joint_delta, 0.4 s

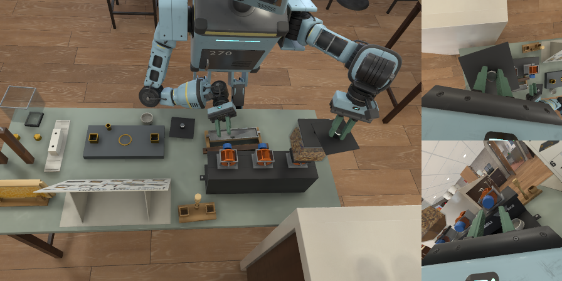R joints 47 22 -77 126 -59 -86 101, 435 -46 188, 100 1 -2, 0 -87 -49, 31. L joints 130 31 -66 68 84 -107 18, 622 242 485, 31 -11 -94, -33 -94 1, 21. Torso joints 431. Base. Camera 1067 -218 1210, -50 10 -86, 5 100 8

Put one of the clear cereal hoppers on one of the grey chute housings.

R501497501494501502502500 L499498499489498503491479 B434461498
